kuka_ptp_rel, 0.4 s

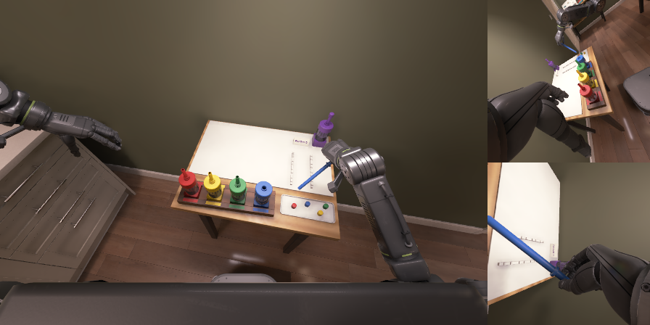R joints 1 30 -7 125 9 -75 -19, 487 -297 1056, 28 -51 -82, 88 47 0, 7, tips 13 29 105, 19 49 106, 4 49 106, -8 33 56, -18 33 50. L joints -49 98 42 95 130 -68 -74, 437 391 1168, 0 1 -100, -26 97 0, 81, tips 13 10 103, 18 -89 104, 3 -90 105, -11 -90 102, -24 -88 86. Torso joints 898. Base. Head 0 55. Camera 125 1 1557, 57 0 -82, 0 -100 0

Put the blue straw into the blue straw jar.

R: PTP_REL {A1 -0.06, A2 -14.62, A3 -20.30, A4 4.42, A5 -41.48, A6 -4.40, A7 -6.97}
R: GRIP(0.0)
L: PTP_REL {A1 -0.10, A2 0.02, A3 -0.04, A4 -0.04, A5 0.04, A6 0.10, A7 -0.11}
